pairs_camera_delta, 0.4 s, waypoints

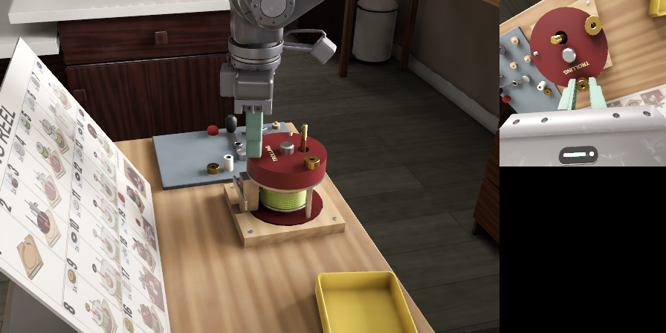R 6 -32 780, -1 85 53, -6 53 -84, 19. Camera 515, 1 -85 -53

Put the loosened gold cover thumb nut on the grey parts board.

position x=-2 y=-11 z=-4 rotation rx=+0.0 ry=+1.9 rz=+1.1 grip=-19
